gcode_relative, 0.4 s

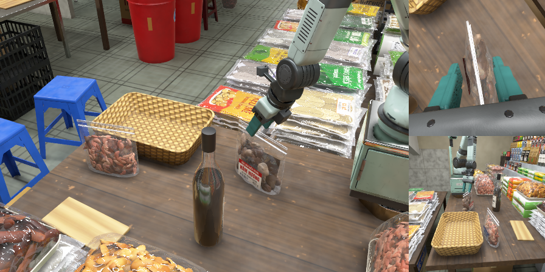R 61 -390 182, -20 -39 -90, -89 45 0, 45. Camera 874 -191 757, -74 -33 -59, -40 91 0

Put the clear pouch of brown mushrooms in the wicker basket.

G91 G1 X4.6 Y7.0 Z-23.6
